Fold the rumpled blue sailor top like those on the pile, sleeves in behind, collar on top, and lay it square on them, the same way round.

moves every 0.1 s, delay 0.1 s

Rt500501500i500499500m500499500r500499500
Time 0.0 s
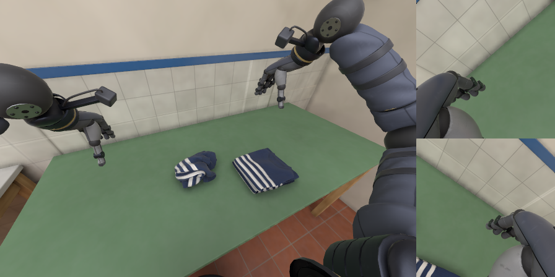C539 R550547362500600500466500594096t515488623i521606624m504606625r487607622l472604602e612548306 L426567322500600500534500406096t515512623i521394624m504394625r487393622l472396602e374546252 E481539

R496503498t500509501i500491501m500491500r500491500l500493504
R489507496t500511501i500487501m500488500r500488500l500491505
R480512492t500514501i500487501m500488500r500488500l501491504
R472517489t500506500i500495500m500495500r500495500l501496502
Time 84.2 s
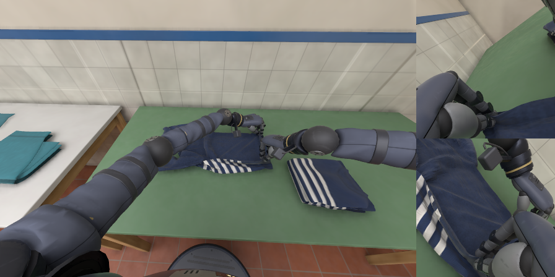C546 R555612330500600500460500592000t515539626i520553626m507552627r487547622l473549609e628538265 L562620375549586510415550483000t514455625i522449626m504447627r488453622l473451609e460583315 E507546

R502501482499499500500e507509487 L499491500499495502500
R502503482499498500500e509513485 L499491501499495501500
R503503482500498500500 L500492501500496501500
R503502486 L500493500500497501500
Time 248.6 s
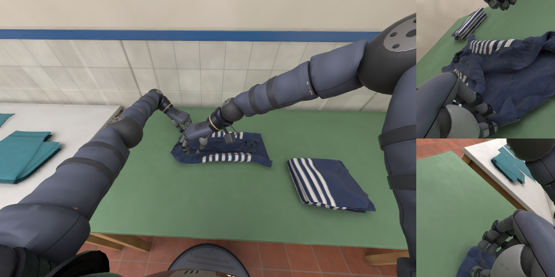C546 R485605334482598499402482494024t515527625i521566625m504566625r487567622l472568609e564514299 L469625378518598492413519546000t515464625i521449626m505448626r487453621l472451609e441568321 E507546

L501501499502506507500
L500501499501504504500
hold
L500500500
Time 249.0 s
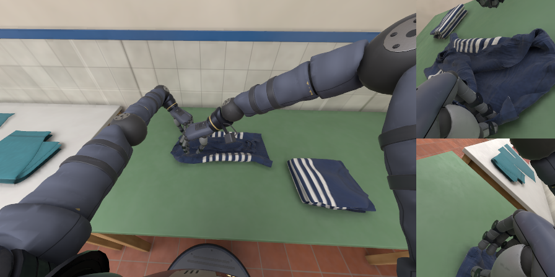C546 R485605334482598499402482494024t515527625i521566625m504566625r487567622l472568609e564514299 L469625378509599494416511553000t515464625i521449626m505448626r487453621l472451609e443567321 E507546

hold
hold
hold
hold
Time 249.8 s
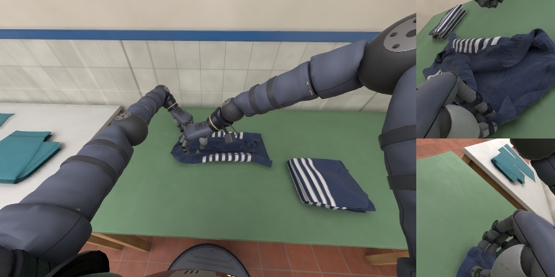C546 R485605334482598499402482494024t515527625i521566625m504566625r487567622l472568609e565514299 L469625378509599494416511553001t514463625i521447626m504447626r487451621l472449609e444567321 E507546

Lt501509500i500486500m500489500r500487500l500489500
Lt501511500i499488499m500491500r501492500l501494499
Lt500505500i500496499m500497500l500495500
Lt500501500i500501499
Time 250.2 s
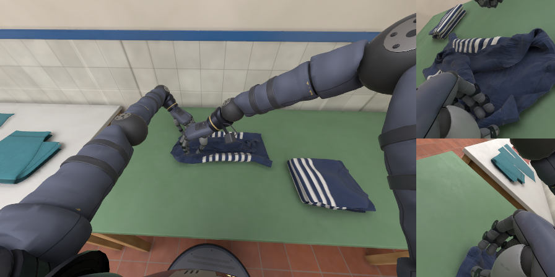C546 R485606334482598499402482494024t515527625i521566625m504566625r487567622l472568609e565514299 L469625378509599494416510553022t515471624i521434625m504435625r487436622l472437609e444567321 E507546

Li500502500l500497500
hold
hold
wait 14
L499500500501500502500t500503500i500497500m500498500r500497500l500497500e480501498
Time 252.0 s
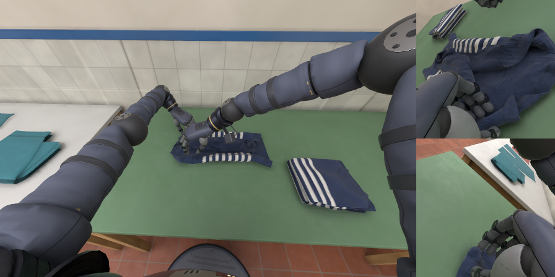C546 R485606334482598499402482494024t515527625i521566625m504566625r487567622l472568609e565514299 L469625378509599494416511553021t515471624i521435625m504435625r488435622l472433609e444567321 E507546

L498500499503500504500t500507500i500493500m500494500r500493500l500493500
L497501496504500506500
L497500493505500508500
L497500493505500508500
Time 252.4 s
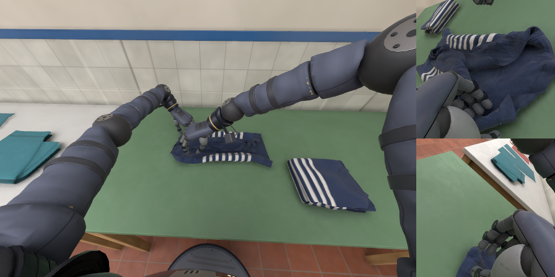C546 R485605334482598499402482494024t515527625i521566625m504566625r487567622l472568609e565514299 L468626377499600500416499554033t515478624i521429625m504430625r487428622l472427609e429567319 E507546

L497501493504500506500
L496502495503500504500
L495501497502500502500
L494500500501500501500
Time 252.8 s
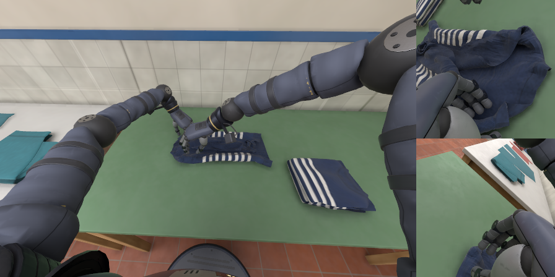C546 R485605334482598499402482494024t515527625i521566625m504566625r487567622l472568609e565514299 L465626375492600505416491553034t515478624i521428625m504429625r487428622l472427609e421566318 E507546

L494500502501500501500
L494500503
L494499504
L494498504
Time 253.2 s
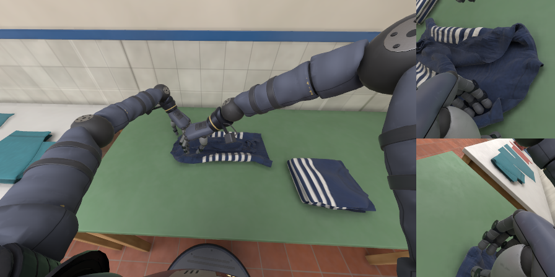C546 R485605334482598499402482494024t515527625i521566625m504566625r487567622l472568609e565514299 L462626376491599506416490553034t515478624i521428625m504429625r487428622l472427609e421566318 E507546

L494497504
L494497504
L494497504
L493497504
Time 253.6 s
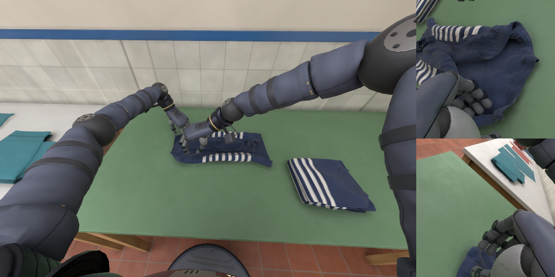C546 R485605334482598499402482494024t515527625i521566625m504566625r487567622l472568609e565514299 L460625378492599506416490553034t515478624i521428625m504429625r487428622l472427609e422566318 E507546

L494497504
L494499504
L494500504
L493500504
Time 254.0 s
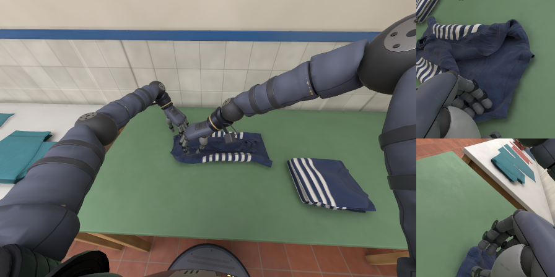C546 R485605334482598499402482494024t515527625i521566625m504566625r487567622l472568609e565514299 L457624380492599506416490553034t515478624i521428625m504429625r487428622l472427609e424565319 E507546

L493500504
L494499503
L496497503
L496495503
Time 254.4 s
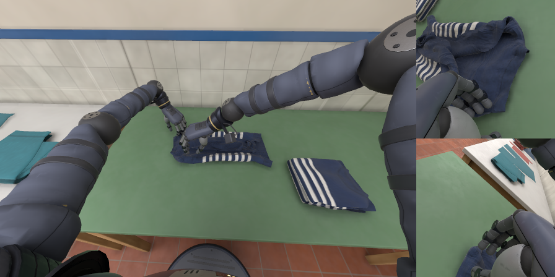C546 R485605334482598499402482494024t515527625i521566625m504566625r487567622l472568609e565514299 L454624381492599506416490553034t515478624i521428625m504429625r487428622l472427609e426565319 E507546

L496494502
L497493502
L497493502
L498494501
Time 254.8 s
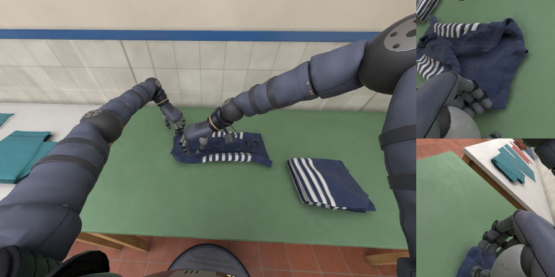C546 R485605334482598499402482494024t515527625i521566625m504566625r487567622l472568609e565514299 L453621382492599506416490553034t515478624i521428625m504429625r487428622l472427609e427563320 E507546

L498496501
hold
hold
hold
R495502501500499499500t500497500i500503500m500503500r500503500l500503500 L505499500t500498500r500503500l500502500
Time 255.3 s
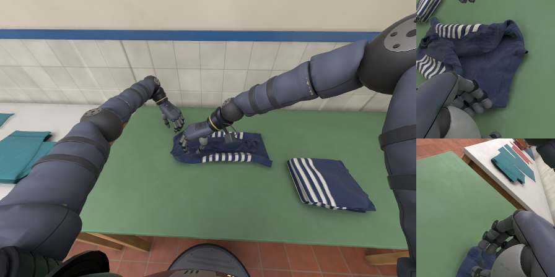C546 R485605334482598499402482494024t515527625i521566625m504566625r487567622l472568609e565514299 L452620383491599506416490553034t515478624i521428625m504429625r487428622l472427609e428563320 E507546

R489504503500497499500 L509497501t501489498i500505499m500502499
R482507505500496498500 L513496502499499500500t500497500i500501500m500500501
R478509506500495497500e477513508 L516496503t500489498i500506499m500503500
R477510506500494497500e478517508 L519496502500499499500t499504501i500500501m500501501
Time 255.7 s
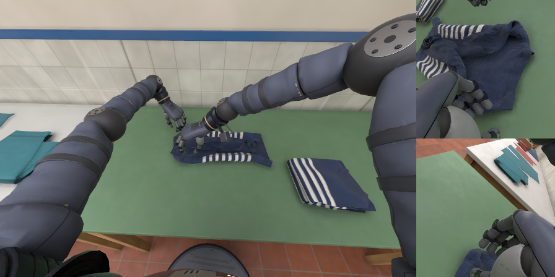C546 R479608335485599499402485490030t515525624i521569625m504569625r487570622l472571609e556518301 L457619383492600505416490553027t516472623i521431625m504430625r488431622l472428609e434562321 E507546

R479511507501493497500e475517507 L519496502500499499500t500496500i500502500m500501500
R479513506501493496500 L517498502t500506501i500498501
R480514505501493496500 L517499502500499500500t500504501
R484513504501494497500 L513501501
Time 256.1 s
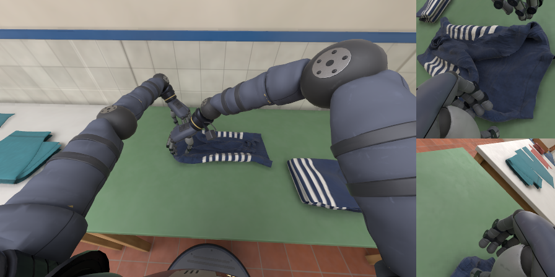C546 R471612338490599498402490480030t515525624i521569625m504569625r487570622l472571609e547523303 L464618384492600505415491552024t515471624i521432625m504431625r488431622l472428609e439562322 E507546

R489509503501495498500 L510501501500499500500
R495505501
hold
R500500500500500500500
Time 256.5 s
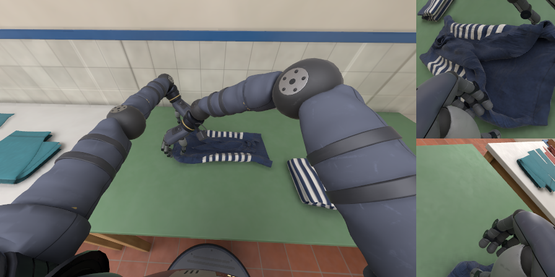C546 R466617339493600498404493473030t515525624i521569625m504569625r487570622l472571609e540529304 L468618385492600504414491551029t515475625i521431626m504431625r488431622l472428609e444561322 E507546

hold
hold
R500502500 L500502500
R500505500 L501504499
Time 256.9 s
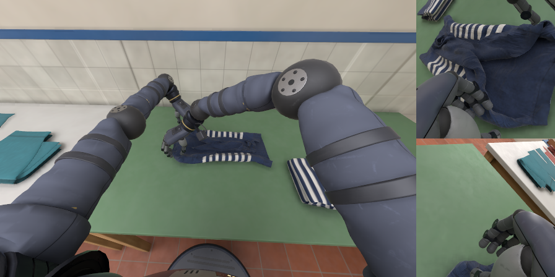C546 R466617339493600498404493473030t515525624i521569625m504569625r487570622l472571609e539529304 L468619385492600504414491551029t515475625i521431626m504431625r488431622l472428609e444562322 E507546

R500508500 L501507499500499500500
R500510500 L499509500
R499511499500501499500 L500510500
R499512499 L501510500
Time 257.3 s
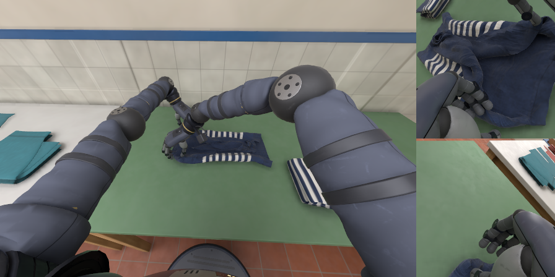C546 R466621339494600498404494474030t515525624i521569625m504569625r487570622l472571609e539532304 L468622385492600504414491550029t515475625i521431626m504431625r488431622l472428609e445563322 E507546

R500511500 L501509500500499500500
R501511501 L500509500
R500509500501501499500 L500507499
R499507500 L500505499
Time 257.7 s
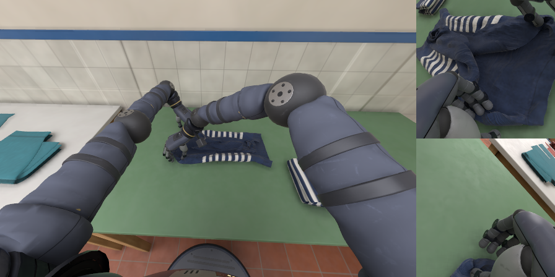C546 R465626339494600498404494474030t515525624i521569625m504569625r487570622l472571609e538534305 L468626384492600504413491549029t515475625i521431626m504431625r488431622l472428609e447565322 E507546

R499503500500500500500
hold
hold
Rt500502500r500499500l500499500 Lt500498500i500501500r500502500l500501500
Rt500506500i500496500m500496500r500495500l500495500 Lt500494500i500506500m500504501r500506500l500505500
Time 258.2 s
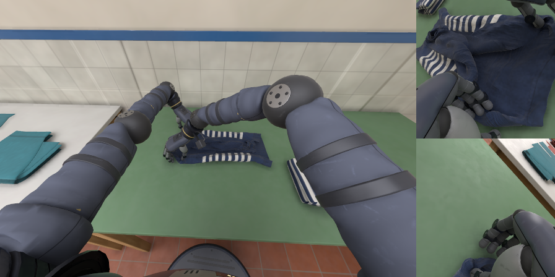C546 R465627339495600499403495475030t515524624i521569625m504569625r487570622l472571609e537535305 L468626384493600504413491549028t515475625i521431626m504432625r487431622l472429609e447565322 E507546

hold
Rt500506500m500495500r500495500l500495500 Lt500495500i500506500m500504501r500506500l500505500
Rt500505500i500496500m500495500r500495500l500495500 L499502501t500495500i500506500m500505500r500506500l500505500
Rt500505500i500496500m500495500r500495500l500495500 Lt500495500i500506500m500505500r500506500l500505500e496501499
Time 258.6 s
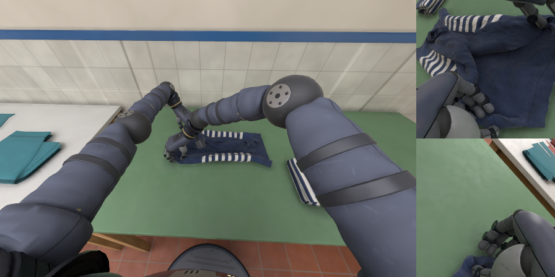C546 R465627339495600499403495475020t515530625i521565625m504564625r487564622l472565609e537535305 L468626385493600504413491549016t515469625i521438626m504437625r487438622l472435609e447565322 E507546

Rt500505500i500496500m500495500r500495500l501495500 Lt500495500i500506500m500505500r500506500l500505500
Rt500506499i500496500m500495500r500495500l501495500 Lt500495500i500506500m500505500r500506500l500505500
Rt500506499i500496500m500495500r500495500l500495500 Lt500495500i500506500m500504501r500506499l500505500
Rt500506500i500496500m500495500r500495500l500496500 Lt500495499i500507499m500504500r500506499l500505500
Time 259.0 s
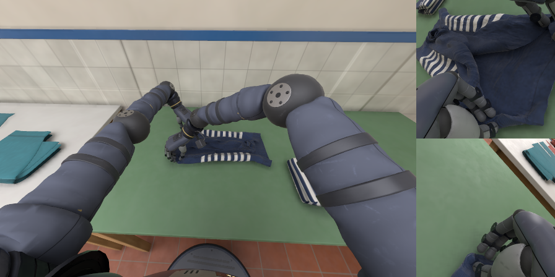C546 R465626339495600499403495475009t515535624i521560625m504558625r487557622l473559609e537535305 L468626385493600504413491549004t515463625i521445626m504443625r487446622l472441609e446565322 E507546

Ri500496500m500495500r500495500l500495500 Lt500494500i500507499m500505500r500506500l501505500
Rt500504500i500496500m500495500r500495500l500495500 Lt500494500i500507499m500505500r500505500l501505500
Rt500507499i500495500m500495500r500494500l500495500 Lt500493499m500505500r500504500l500505500
Rt500508499i500495500m500495499r500494500l500495500 Lt500496499m500505500l500505500
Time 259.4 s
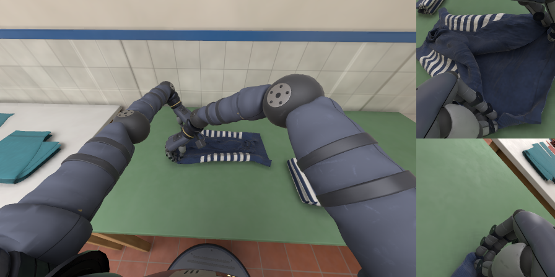C546 R465626339495600499403495475000t515538625i521555625m504553626r487551622l472553609e537535305 L468626385492600504413491549000t515462626i522449626m504448626r487452622l473447609e446565322 E507546

R500501500i500495500m500494499 Li499503499m500506500l500504500
Ri500495499m500494499 Lt501482494i499509497m500503498
Rt500502499i500494499 Lt503469487i498515493m501506496
Rt501510497i500495498m500496498 Lt504460481i498520490m501507494
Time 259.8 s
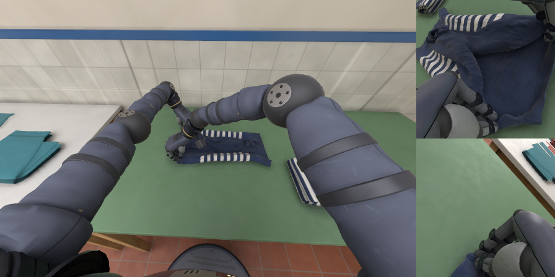C546 R465626339495600499403495475000t515540625i521551625m504550627r487547622l472549609e537535305 L468626385492600504413491549000t516462626i522449626m504450625r487453622l472451609e447565322 E507546

Rt502523491i499490496m501493496
Rt504533484i498485493m501491494 Lt505468484
Rt505533483i498483492m501491494
Rt505530484 Li498518491m501508496
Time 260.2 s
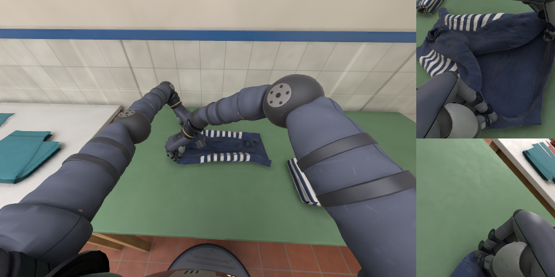C546 R465626339495600498403495475000t514549623i524551626m504547625r487547622l472549609e537535305 L468626384492600504413491549000t512451623i521451625m503450624r487453622l472451609e447565322 E507546

hold
hold
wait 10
R500498500500501500500 L501498500
R501496500500501501500 L501496500500499500500
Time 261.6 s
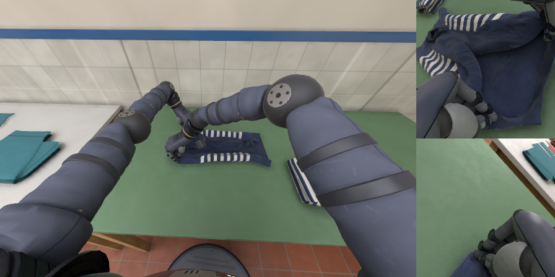C546 R465626339495600498403495475000t514549623i522551626m504548624r487547622l472549609e537535305 L468626384492600504413491549000t512451623i521451625m503450624r487453622l472451609e447565322 E507546

R502493500500502501500 L501493500
R502491500500502501500 L501491500500498499500
R501490500500502501500 L501490500
R502490500500502502500 L501490500499498499500
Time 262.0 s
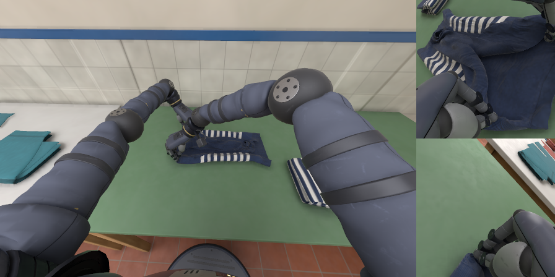C546 R466622339493600499403493478000t514549623i522551626m504548624r487547622l472549609e540532305 L469622385493600504412492547000t512451623i521451625m503450624r487453622l472451609e441564322 E507546

R502491500499502502500 L502492500
R501494500 L501495500
R500497500500501500500t502509497i498491497m500499499r500504500l500503500 L501497500t504492496i499508497m502503499r500498500l500499500
Li499506497r500496500l500496500
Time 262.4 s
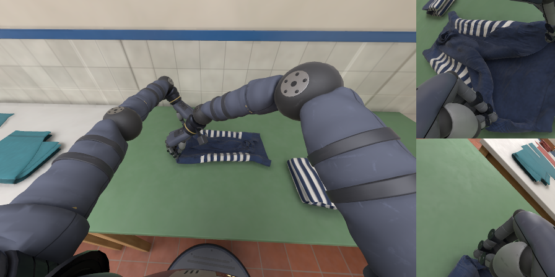C546 R466620339491600498402491480000t514549623i522552626m504548625r487547622l472550609e541530304 L469620385494600503412493546000t513451623i521450625m503450625r487453622l472451609e441562322 E507546

Rt502507497i498491497l500503500 Li499507497
Rt501500499i498495498m500501500 L500500500t503489496
Rt501498500i499497499m499501501 Lt502490496i499507497m500503499
Rt500498500i500498499m499502501 Lt501498499i500503499m499501500
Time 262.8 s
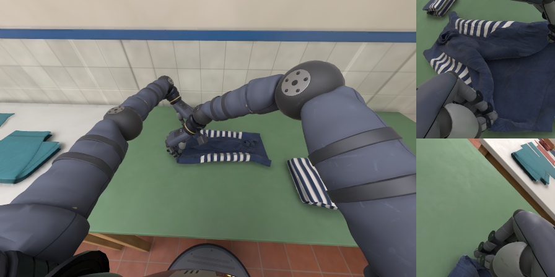C546 R466620339492600498402491480000t514546623i521552626m504549625r487551622l472553609e541530304 L469620385494600503412493546000t513453623i522449626m504449625r487449622l472447609e441562322 E507546

Rt500499500 Lt501502500i500501500m499500501
Rt500498500i501500500 Lt501502499i500501500
Rt500498500m499503501 Lm500499500
Lt500501499
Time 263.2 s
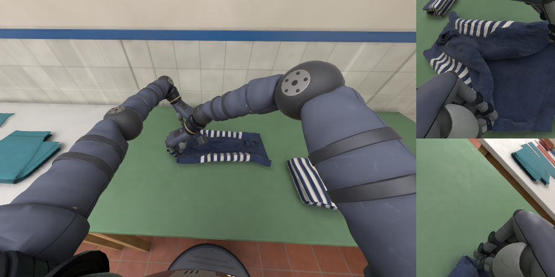C546 R466620339492600498402491480000t513543624i522550626m503550625r487551622l472553609e541530304 L469620385494600503412493546000t513455623i522449626m503450626r487449622l472447609e442562322 E507546

Rt500500499 Lt500499499
Rt501501499i500501500
Rt501502499m501499500
Rt501503499m500499499 Li501500500
Rt501500500i501505501m500501500r500503500l500503501 L500500500500499499500t501502501i501497501m499497501r500497500l500497500
Rt501489501i501513502m499512502r500508500l499509501 L499499500t501513502i501488502m499488502r500492500l498490501
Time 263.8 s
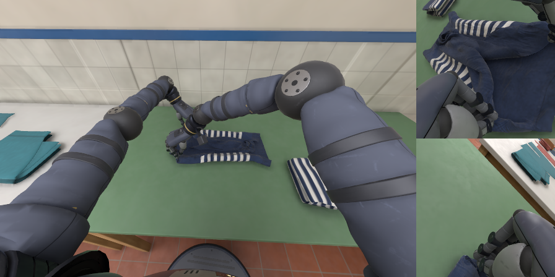C546 R466620339492600498402491480000t512542623i522549625m503551626r487551622l472553609e541530304 L469620385494600503411493546000t513456622i523450626m503448625r487449622l472447609e441563322 E507546

R500499500500500499500t501480501i501521502m500517501r500519501l500517500 L497499499499498498500t500522501i501477502m499485501r500481501l500482500
R501498500t501479501i500522501m500516500r500515500l499517500 L497499499499497498500t500521501i500480501m501485500r500485500l500485500
Rt501487500m501511499r501509499l501512499 L496499499499497498500t500514500i499486499m501488499
R501499500500500499500i499508498m501506499r500506499l501507499 L496499500499497497500t501506500i498492499m501493499r500494499l501494500
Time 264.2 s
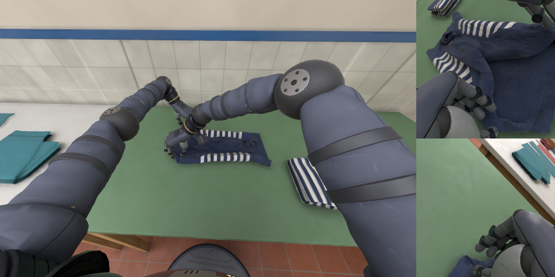C546 R467619339492600498402492480030t514523624i523568627m502568626r487568622l471570610e541529304 L468620384496600502410496543030t513476624i523430628m503433626r487433622l472430610e437563321 E507546

R501499500 L497499500499497497500i498499498
R500499500501500499500i499501499 L496499500499497498500t501500500
R500499500501500499500i499500500 L496499499499497498500
R500498500500500499500t501501501i499499500m501500500 L497499499499497497500t501499501i500501500m501501500
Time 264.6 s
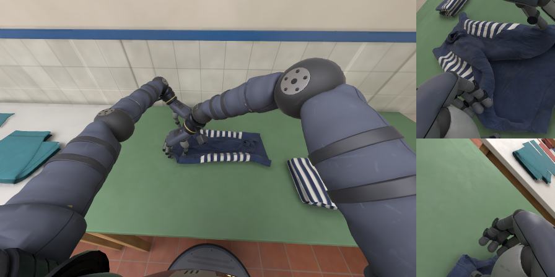C546 R467619339494600499402494480037t514521624i522573626m503572626r487572621l473575609e540528304 L467619384500600500408500539037t514479624i521427626m503428626r487428621l473426610e434564321 E507546

R501498500500500499500 L496499500499497497500i500501500
R501499500500500498500 L497499500499497498500
R501501500 L497501499499497498500
R500502500 L497503499
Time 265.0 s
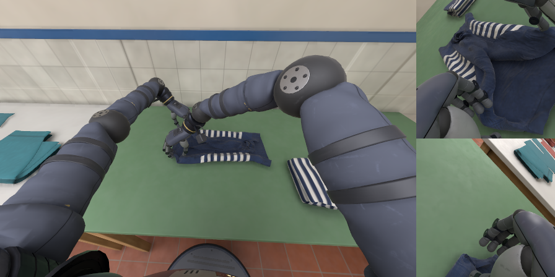C546 R467619340496600499402496480036t515522625i521572626m504572626r487572621l473575609e539527303 L465619384504600499406504534035t515479625i521428626m504428626r487428621l473426610e430565320 E507546

R500505500500500499500 L498505500500499499500
R500508500 L500508500
R500510500501500499500 L500510500
R500511500501500499500 L500510500
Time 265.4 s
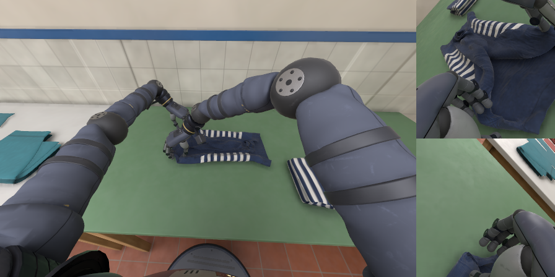C546 R467621340497600499402497480035t515522625i521572626m504572626r487572621l473575609e538529303 L465622384505600499406505533035t515479625i521428626m504428626r487428621l473426610e431566320 E507546

R500511500500500499500 L501509500
R500510500500500499500 L500510500
R500509500 L500509500
R500507499500500499500 L500506499
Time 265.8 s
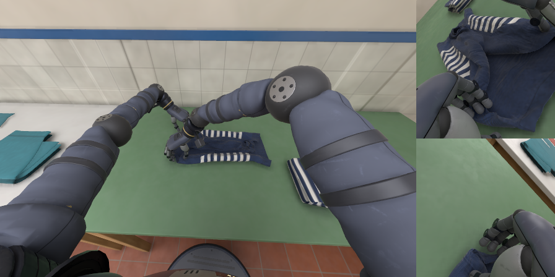C546 R467626340499600500402499480035t515522625i521572626m504572626r487572621l473575609e537532304 L465626384505600499406505533035t515479625i521428626m504429625r487428621l473426610e433568320 E507546

R500505499 L501504500m500499500
hold
R500504500500499500500
Rt501500500 L499502500m499497501
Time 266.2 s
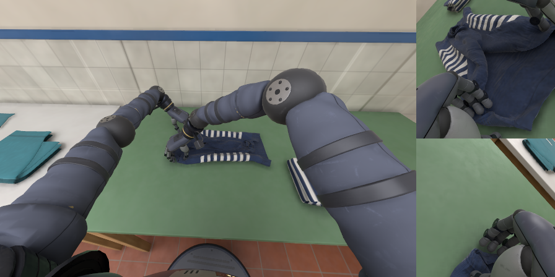C546 R467626340500600500402500480035t515522625i521572626m504572626r487572621l473575609e536532304 L465627384505600499406506533035t515479625i521428626m504430624r487428621l473426610e434569321 E507546

hold
Lm499496502
Rt500502500i500497500m500498500r500498500l500498500 Lt500497500i500503500m500498502r500501500
R501504500t500505500i500494500m500494500r500495500l500494500 Lt500494500i500506500m500503501r500504500l500503500
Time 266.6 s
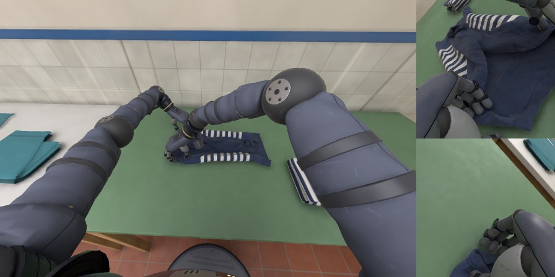C546 R467626340500600501402501480036t515522624i521572626m504572626r487572621l473575609e536532304 L465627384505600499406505533035t515479625i521428626m504429625r487428621l473426610e433569321 E507546

Ri500494500 L500502501499500500500i500506500m500504501
R502505500499500500500t500505500i500494500m500494500r500495500l500495500 L501503501t500494500i500507500m500504501r500504500l500503500
R502505500t500506500i500494500m500494500r500495500l500495500 Lt500495499i500507499m500505500r500504500l500505500
R501505500500500499500i500494500m500494500r500495500l500495500 L500504500t500495500i500507500m500505500r500504500
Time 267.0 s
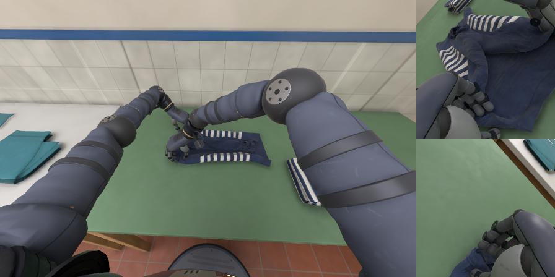C546 R468626340501600500402501480025t515525624i521565626m504565626r487567622l472568609e535532304 L465627384506600498406506533022t515472625i521436626m504433625r487432621l473429610e435569321 E507546

R501506500t500505500i500493500m500494500r500495500l500495500 Lt500496500i500506500m500505500r500504500l500505499
R502506500t500506500i500493500m500494500r500495500l500496500 L499504501t500497500i500505500m500504500r500504500l500506499
R503506500499500500500t500502500i500493500m500494500r500495500l500496500 L500504501t500496500i500506500m500504501r500504500l500506500
Ri500493499m500494499r500495500l500496500 L500504501499500501500t500495500i500506500m500504501r500504500
